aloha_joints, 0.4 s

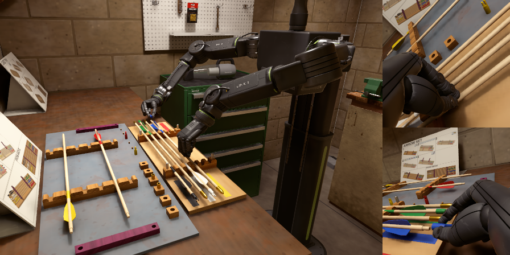R joints 80 60 -124 76 49 38 93, 574 -279 50, 16 86 -48, 96 -3 26, 0, tips 13 30 105, 13 48 106, 6 37 57, -8 35 51, -18 34 46. L joints 94 35 -117 97 48 -53 84, 586 135 47, 1 0 -100, -100 0 -1, 0, tips 13 -34 104, 21 -40 105, 5 -37 102, -8 -35 50, -18 -34 46. Torso joints 781. Base. Camera 918 848 445, -41 -84 -36, -90 43 1
[1.636, 0.612, -2.041, 1.693, 0.843, -0.930, 1.460, 0.00, 0.013, -0.034, 0.104, 0.021, -0.040, 0.105, 0.005, -0.037, 0.102, -0.008, -0.035, 0.050, -0.018, -0.034, 0.046, 1.404, 1.041, -2.172, 1.332, 0.852, 0.655, 1.621, 0.00, 0.013, 0.030, 0.105, 0.013, 0.048, 0.106, 0.006, 0.037, 0.057, -0.008, 0.035, 0.051, -0.018, 0.034, 0.046, 0.781, 0.000, 0.000, 0.000]

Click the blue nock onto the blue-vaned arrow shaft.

[1.607, 0.601, -2.049, 1.669, 0.827, -0.913, 1.467, 0.00, 0.013, -0.042, 0.102, 0.018, -0.035, 0.103, 0.005, -0.038, 0.103, -0.008, -0.035, 0.051, -0.018, -0.033, 0.047, 1.373, 1.009, -2.158, 1.300, 0.869, 0.660, 1.610, 0.00, 0.014, 0.036, 0.103, 0.014, 0.041, 0.104, 0.005, 0.037, 0.058, -0.008, 0.034, 0.051, -0.018, 0.034, 0.046, 0.780, 0.000, 0.000, 0.000]
